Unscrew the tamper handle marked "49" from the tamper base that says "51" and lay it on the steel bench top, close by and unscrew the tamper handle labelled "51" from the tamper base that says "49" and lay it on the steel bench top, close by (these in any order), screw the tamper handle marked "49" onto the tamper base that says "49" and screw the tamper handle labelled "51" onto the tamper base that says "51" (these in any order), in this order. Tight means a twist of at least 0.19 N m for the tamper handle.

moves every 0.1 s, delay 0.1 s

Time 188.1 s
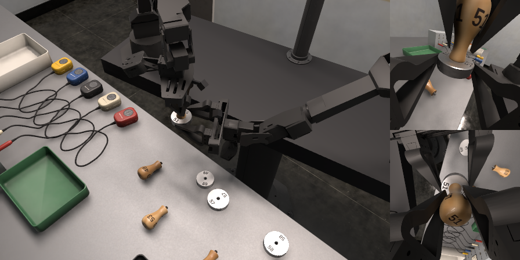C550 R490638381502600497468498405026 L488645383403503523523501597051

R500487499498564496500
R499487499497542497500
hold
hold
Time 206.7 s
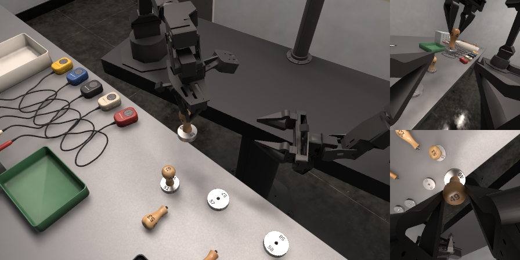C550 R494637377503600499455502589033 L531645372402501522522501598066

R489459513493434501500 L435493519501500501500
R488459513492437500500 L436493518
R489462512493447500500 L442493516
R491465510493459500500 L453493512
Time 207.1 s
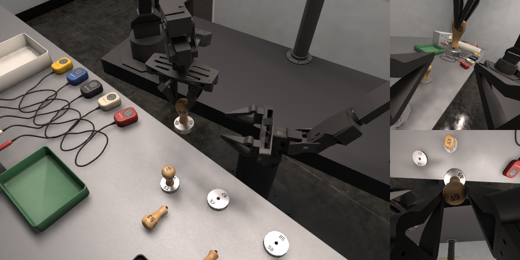C550 R491631380503600499404503526033 L510645378402501522522500598066

R494469508494474499500 L469493508
R496473506
L491492502
hold
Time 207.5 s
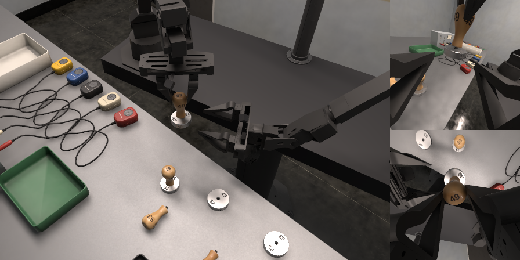C550 R490629381503600499400503497033 L501646380402502522522500598066

L495492502
L484493505500500501500
L470495508500500500500
L464495509
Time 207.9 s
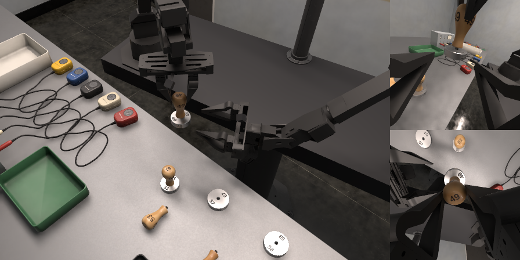C550 R490629381503600499400503497033 L499645380402502522522500598066

L466495508
L474493507
L481491505
L487490504
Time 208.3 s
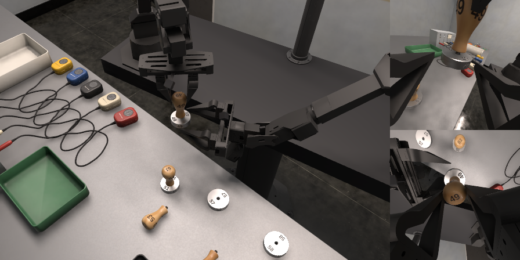C550 R490629381503600499400503497033 L491646382402503522522500598066

hold
hold
hold
L498485501500500503460
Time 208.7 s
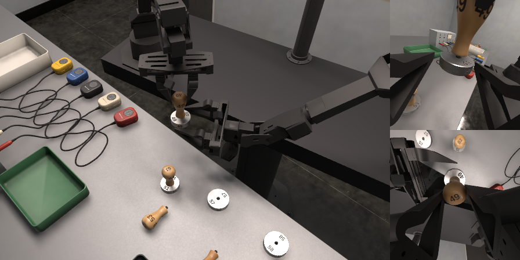C550 R490629381503600499400503497033 L488646382402503522522500598066

L499480500500500504460
L499479499500500504460
L499479499500500504490
L499479499500500504490
L499479499500500504490
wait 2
R500480503496525498500
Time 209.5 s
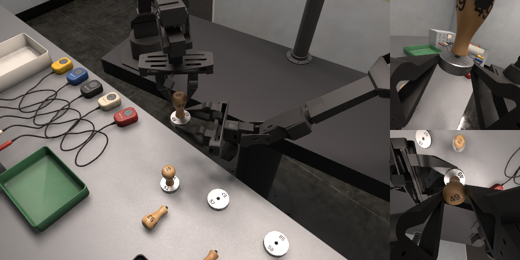C550 R490629381503600499400503497033 L488646383402503522522500598049

R500484501498550498500
R500485501499571498500
R500485501499577498500
R499485501499579498500
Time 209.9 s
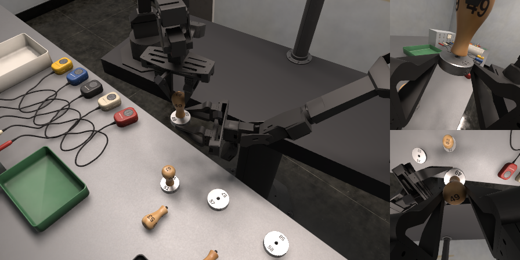C550 R490629381503600499412503547033 L488646383402503522522500598049

R498485501499580498500
R498485501500580498500 L499479498
R498485501500580498500
R498486501500580498500
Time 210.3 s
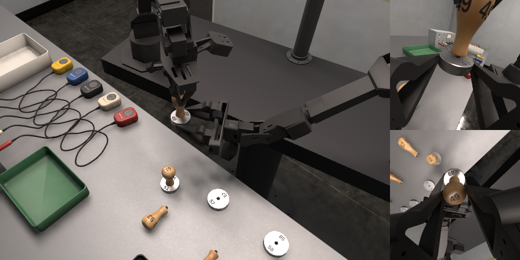C550 R490629382503600499492501600033 L488646383403503522522500597049

R498486500500580498500
R498487500500580498500
R498487500500580498500
R498487500500580498500
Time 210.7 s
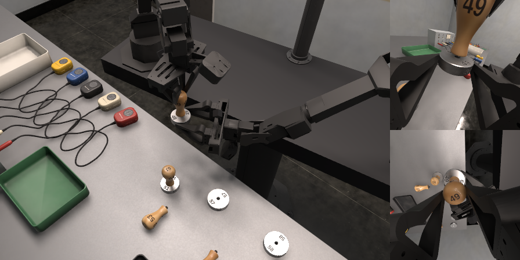C550 R490629382503600499573498569033 L488646384403503522523500597049

R498487500500580498500
R498487500500579498500
R498487500499580497500
R498487499499580497500
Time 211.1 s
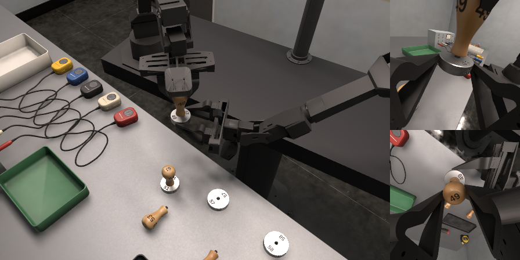C550 R490629382503600500599497487033 L488646384403503523523501597049

R498487499499580497500
R499487500499580497500
R499487500500580497500
R499487501500580497500
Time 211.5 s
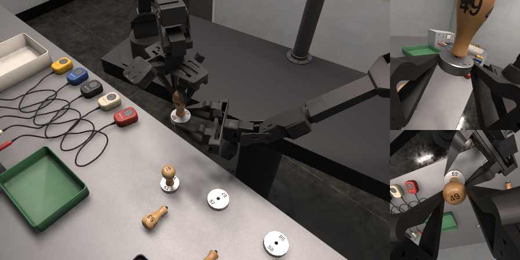C550 R490629381503600499552498414033 L488646384403503522522500597049

R499487501500580497500
R499487501499580497500
R499487501499580497500
R499487501499579497500
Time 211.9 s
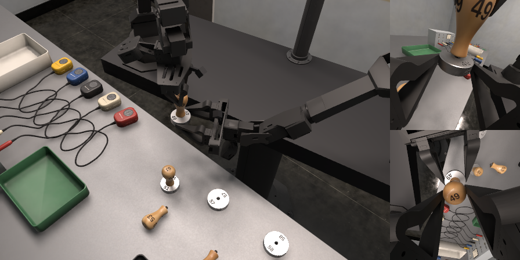C550 R490629381503600499476500403033 L488646383403503522522499598049

R500487501499575497500
R500486501499555498500
R500486501498531498500
hold
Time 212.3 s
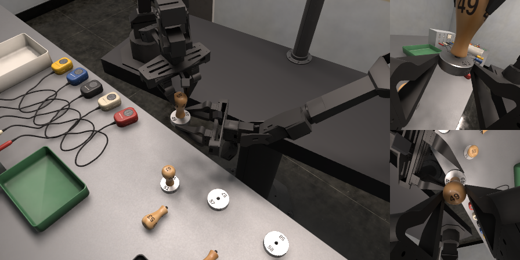C550 R490629381503600499414502448033 L488646383402503522522499598049

hold
R500486501497501499512
hold
hold
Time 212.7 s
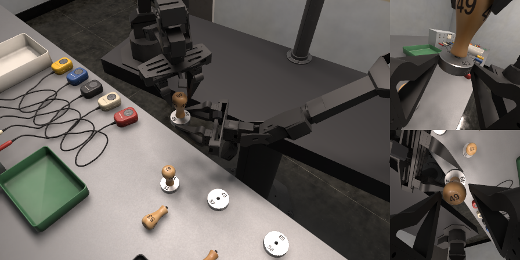C550 R490629381503600499413502451045 L488646383402503522522500598049

hold
R500487501496487499500
R499488502494464500500
R499491502493440501500
R499494502493427501500
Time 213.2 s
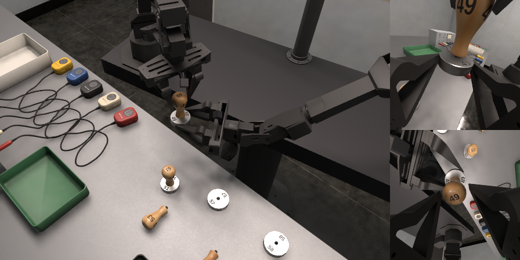C550 R490630381503600499425501434045 L488646383402503522522500598049

R498492502492422501500
R498492502492421501500
R498492502492421501500
R498492501492421501500
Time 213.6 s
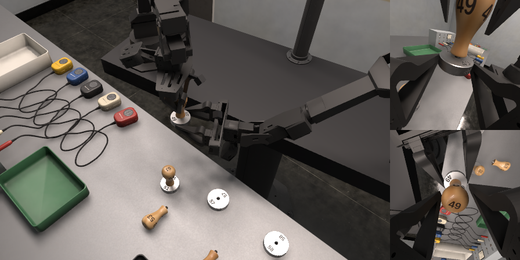C550 R490633381503600499491499400045 L488646383402503522522500598049

R498490501492421501500
R498487501492420501500
R498483502492420502500
R498481502493420502500
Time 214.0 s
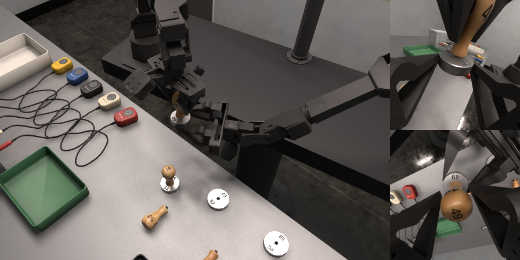C550 R490636381503600499572497431045 L488646383402503522522500598049

R498480502493421502500
R499479501493421502500
R499479501493421502500
R500479500493421501500
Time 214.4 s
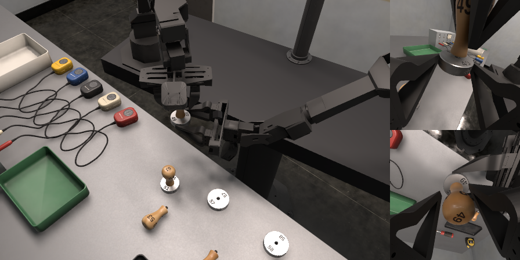C550 R489637381503600499599497513045 L488646383402503522522500598049

R500479500492421501500
R500480500492421501500
R500480500492421501500
R500480500492421501500
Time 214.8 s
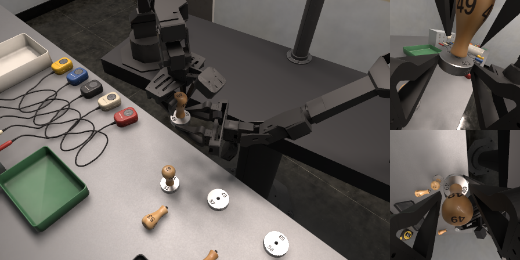C550 R489637381503600499552500585045 L488646383402503522522500598049

R499480500493421502500
R499480501493422502500
R499480501493422502500
R499480501493421501500
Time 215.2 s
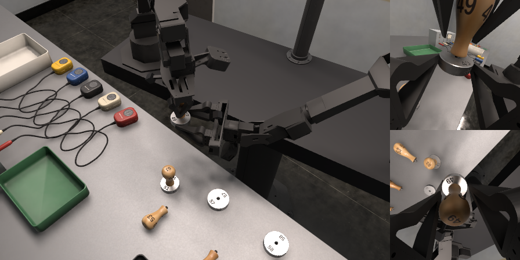C550 R489636381503600499467502594045 L488646383402503522522500598049

R500481502493421501500
R500481501493421501500
R499481501493435501500
R499481501494458500500
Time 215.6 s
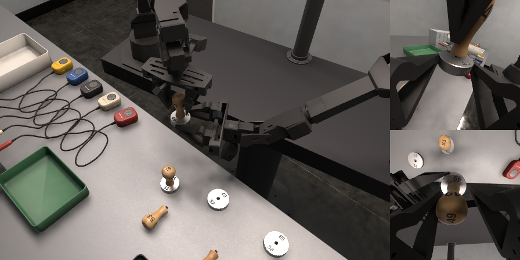C550 R489636381503600499403503523045 L488646383402503522522500598049

hold
hold
R502488499496497501500
R504493498496497503500
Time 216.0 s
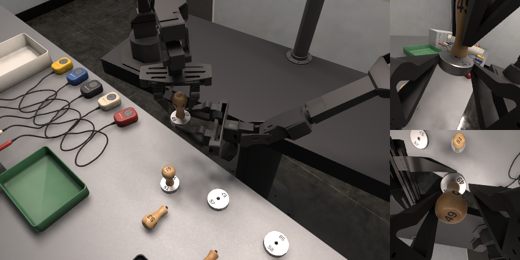C550 R489636381503600499400503498045 L488646383402503522522500598049

R504494497
R505494497497498501460
R503494497497499500460
R502494497498499500460
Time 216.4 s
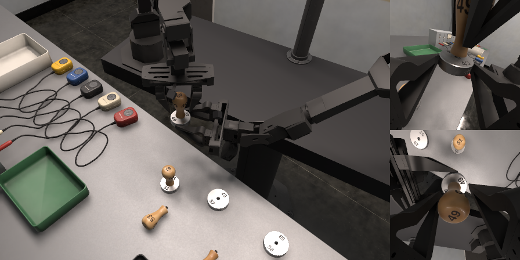C550 R490636381500600497400500496027 L488646383402504522522500598049

hold
R502494498498503500500
R502495498498524499500
R502495498498549498500
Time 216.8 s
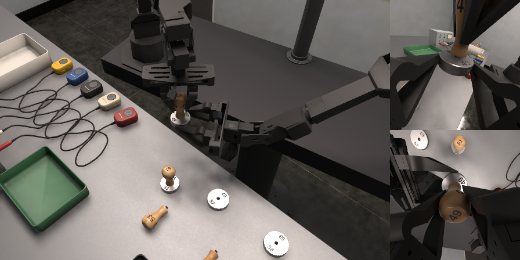C550 R490636381500600497400500501026 L488646382402504522522500598049

R502495498498568497500
R502494498498576497500
R502494499498579497500
R502494499499580497500
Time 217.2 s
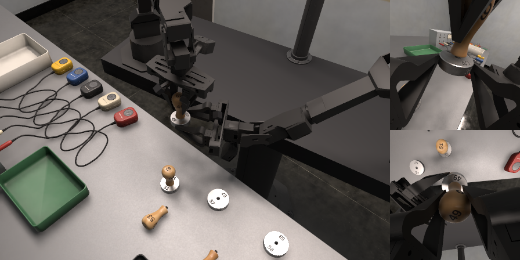C550 R490637381499600497423501564026 L488646382402504522522501598049

R502494499499579496500
R502493499499579496500
R501493499498579497500
R501493500498579497500
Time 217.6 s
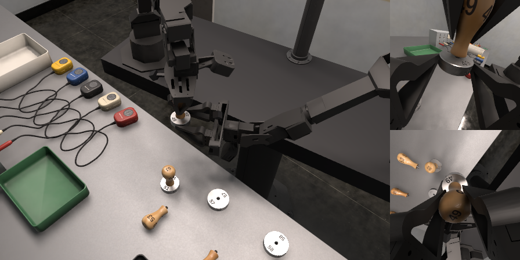C550 R490637381499600498512502599026 L488646383402504522522502598049

R501493499498579497500
R501493499498579497500
R501493499498579497500
R502493499498579497500
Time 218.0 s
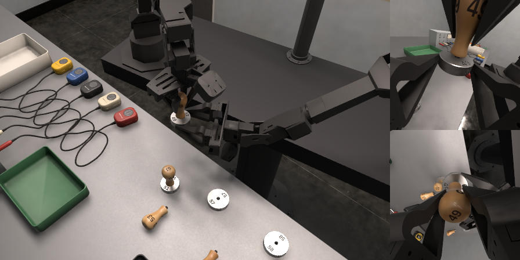C550 R490637381499600498585502553026 L488646383402504522522502598049

R502493499498579497500
R502493499498579497500
R502493499498579497500
R503493499498579496500
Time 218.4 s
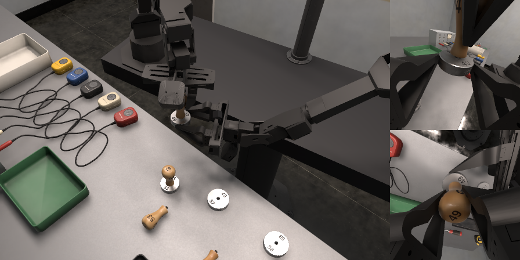C550 R490637381499600498595500467026 L488646383402504522522502598049

R502493499498579496500
R502493499498579496500
R502493499498579496500
R502493499498579496500
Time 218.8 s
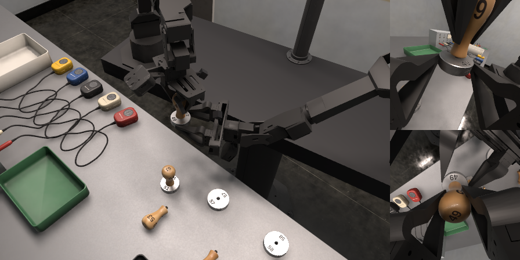C550 R490637381499600498534498406026 L488646383402504522522502598049

R502493499498579496500
R502493498497579496500
R502493498497579496500
R502493499497575497500
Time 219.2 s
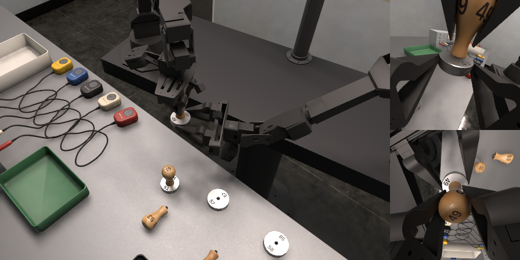C550 R490637381500600498458498409026 L488646382402504522522502598049

R502492499498554497500
R502492500498530498500
hold
hold
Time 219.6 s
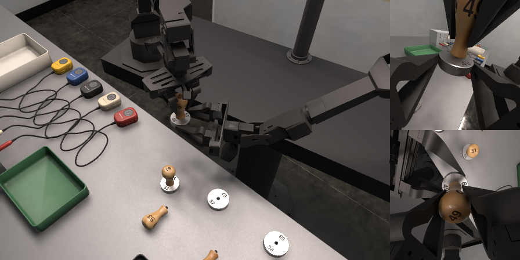C550 R490637380500600497416498446026 L488646382402504521522501598049

R501492500498501499511
hold
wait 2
R501492500498497500500
R501492499498476500500
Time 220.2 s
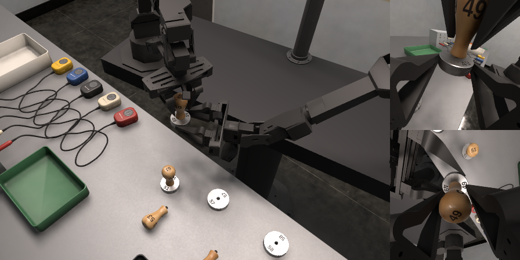C550 R490637380500600498415499447037 L488646382402504522522501598049

R501492499498451501500
R501493499498431502500
R501494499499423502500
R502494499499421502500
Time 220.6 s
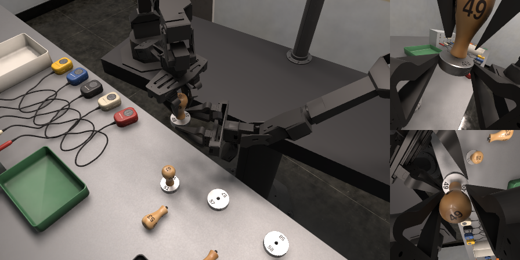C550 R490637380500600497452498412037 L488646382402504522522501598049

R502493499499420502500
R502494499499420502500
R502494500498420502500
R502494499498420502500
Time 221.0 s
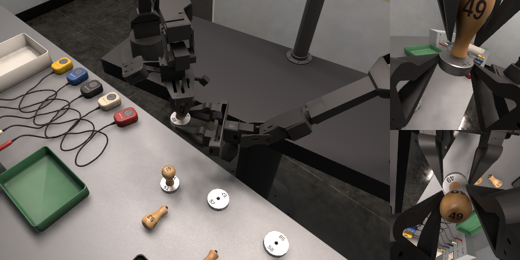C550 R490637380500600498539498408037 L488646382402504522522501598049

R502494499498421502500
R501494499498421502500
R501494499498421502500
R501494499498421502500
